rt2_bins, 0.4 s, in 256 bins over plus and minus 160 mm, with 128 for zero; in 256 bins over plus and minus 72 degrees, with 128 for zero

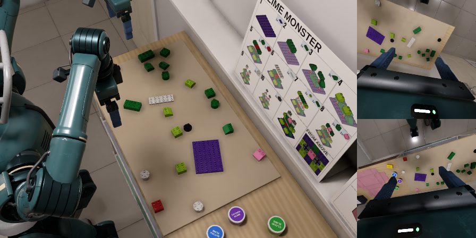R 319 -161 468, -1 0 -100, 5 100 0, 110. L 463 134 431, -1 0 -100, -7 100 0, 105. Base. Camera 241 -759 1242, 23 51 -83, 89 -45 -4

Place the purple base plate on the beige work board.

0 169 124 74 129 136 92 0 149 160 80 127 136 187 122 128 128 128
